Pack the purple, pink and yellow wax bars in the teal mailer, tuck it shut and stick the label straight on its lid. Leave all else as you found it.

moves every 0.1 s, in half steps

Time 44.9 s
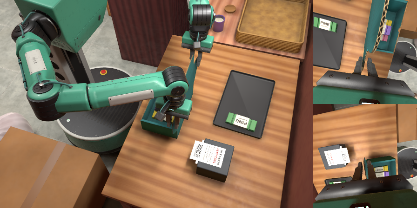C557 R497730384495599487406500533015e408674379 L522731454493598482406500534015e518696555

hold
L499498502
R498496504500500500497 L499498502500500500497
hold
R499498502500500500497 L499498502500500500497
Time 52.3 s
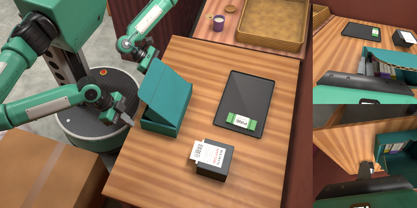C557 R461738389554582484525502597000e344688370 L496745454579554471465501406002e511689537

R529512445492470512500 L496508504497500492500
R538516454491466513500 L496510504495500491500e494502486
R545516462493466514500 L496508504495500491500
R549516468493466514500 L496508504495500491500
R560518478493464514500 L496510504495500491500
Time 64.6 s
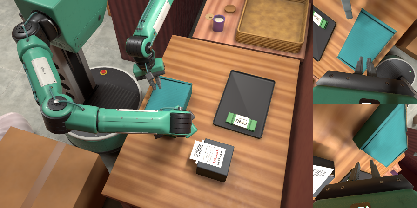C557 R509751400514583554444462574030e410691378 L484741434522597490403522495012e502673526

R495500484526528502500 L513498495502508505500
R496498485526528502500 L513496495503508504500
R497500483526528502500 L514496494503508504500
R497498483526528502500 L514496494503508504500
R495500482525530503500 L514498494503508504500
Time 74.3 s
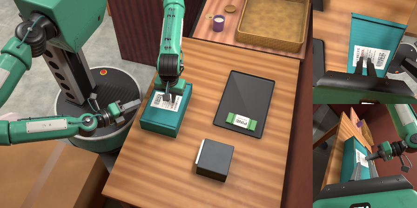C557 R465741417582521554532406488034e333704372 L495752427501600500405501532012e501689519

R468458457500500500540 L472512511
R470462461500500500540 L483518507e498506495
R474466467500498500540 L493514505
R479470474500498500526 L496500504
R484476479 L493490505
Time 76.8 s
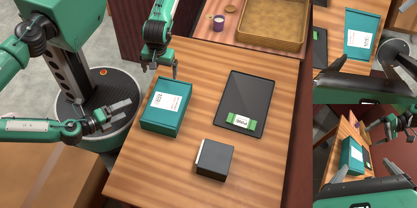C557 R457731405581521554532406489110e321697377 L487726440500600500405500532110e505672532

hold
hold
hold
hold
hold
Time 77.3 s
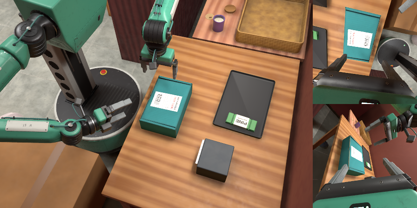C557 R457731405581521554532406489110e321697377 L487726440500600500405500532110e505672532

hold
hold
hold
hold
hold
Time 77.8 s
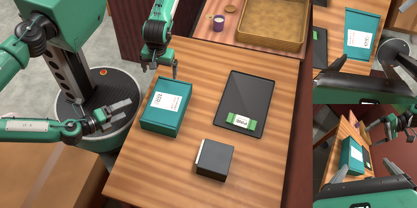C557 R457731405581521554532406489110e321697377 L487726440500600500405500532110e505672532

done
